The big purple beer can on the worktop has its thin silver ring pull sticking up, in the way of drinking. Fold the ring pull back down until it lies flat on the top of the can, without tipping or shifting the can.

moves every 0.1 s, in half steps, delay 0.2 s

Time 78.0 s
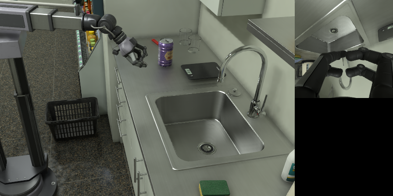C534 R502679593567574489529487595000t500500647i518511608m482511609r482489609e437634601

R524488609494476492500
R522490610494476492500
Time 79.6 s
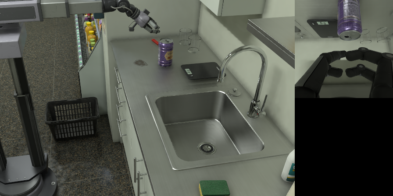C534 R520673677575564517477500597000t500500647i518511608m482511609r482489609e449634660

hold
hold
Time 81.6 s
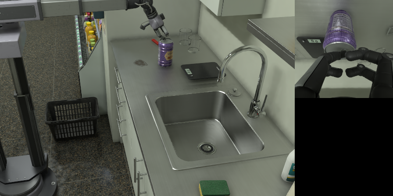C534 R530688686544589511474500597000t500502646i518511608m482511609r482489609e478633672

Rt501497502
Rt501496502
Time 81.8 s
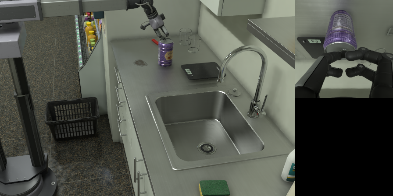C534 R530688685544589512474500597000t500502645i518511608m482511609r482489609e479633672

R498502501500500500500t501496503
R498496501502500496500t501495503
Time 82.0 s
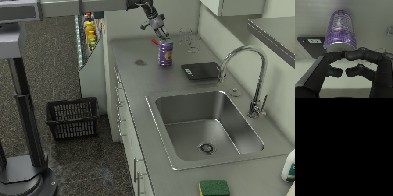C534 R530688685544589512475500597000t500503645i518511608m482511609r482489609e479634672

R497490500503500488500t501495503
R496480498504500482500
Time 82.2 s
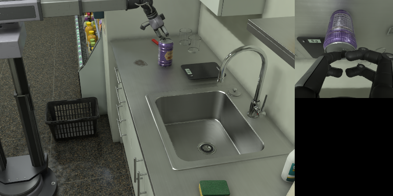C534 R529688686545588512475500597000t500502646i518511608m482511609r482489609e478634672

R488470497507500475500t500499500
R481460494508500470500t500502499
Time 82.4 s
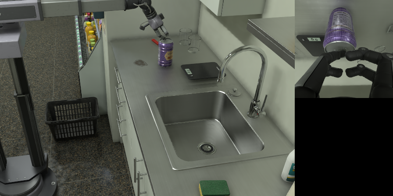C534 R529687686549586513475500597000t501498648i518511608m482511609r482489609e476634672

R470458489508500467500
R460454485508500467500
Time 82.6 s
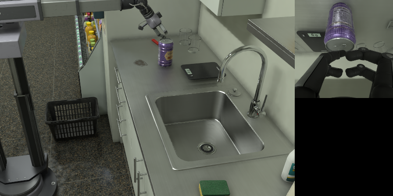C534 R528683685557581515475500597000t501498648i518511608m482511609r482489609e471633670

R443454479510500469500
R433458474507502473500
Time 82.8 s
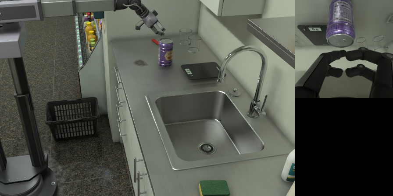C534 R525679684566573517475500597000t501499647i518511608m482511609r482489609e463633668

R434468476505502479500
R442476480504500485500
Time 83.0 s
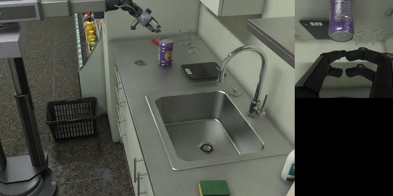C534 R519674682573565519475500597000t501500647i518511608m482511609r482489609e452633665

R457486484503500490500
R472492488
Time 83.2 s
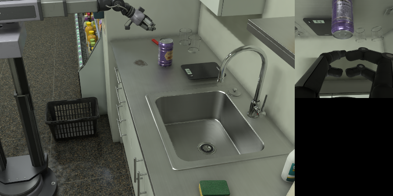C534 R512670680578560520475500597000t501500647i518511608m482511609r482489609e442633662

R485496493500500497500
hold
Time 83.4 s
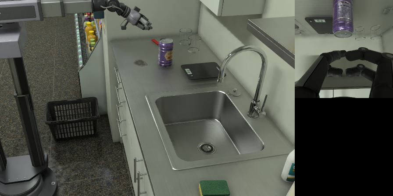C534 R508669678579558520475500597000t501500647i518511608m482511609r482489609e436633660

hold
hold
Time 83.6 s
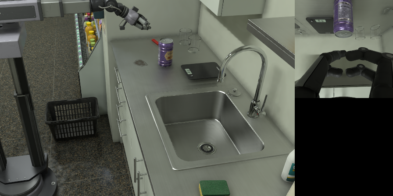C534 R507668678580557520475500597000t501500647i518511608m482511609r482489609e434633659

Rt500497501i500501504m500501504r500499504
Rt505479506i500510521m500510521r500491521
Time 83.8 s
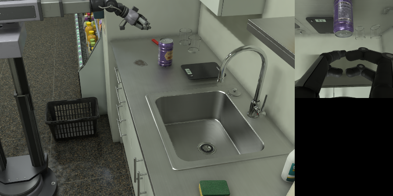C534 R507668678580557520475500597000t501500647i518511608m482511609r482489609e434633659

Rt510454506i500533536m500533536r500467536
Rt515439499i500550532m500550532r500450532
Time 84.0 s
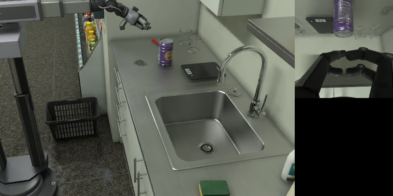C534 R507668678580557520475500597000t501498648i518512611m482512611r482488612e434633659

Rt511451494i500551516m500551516r500448516
Rt505470493
